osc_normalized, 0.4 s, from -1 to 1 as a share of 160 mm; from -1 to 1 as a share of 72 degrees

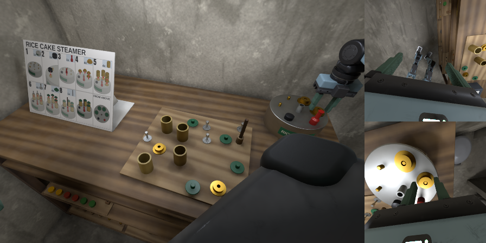R 272 -752 110, 0 0 -100, -77 -63 0, 43. L 376 163 291, 0 0 -100, 27 -96 0, 110. Base. Head -36 45. Camera 170 -48 535, 57 -42 -71, -59 -81 0

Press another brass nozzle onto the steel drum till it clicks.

[0.083, 0.185, 0.297, -0.001, -0.001, 0.007, 0.14, 0.000, 0.000, 0.000, 0.000, 0.000, 0.000, -1.00, 0.000, 0.000, 0.000, 0.000, 0.000]
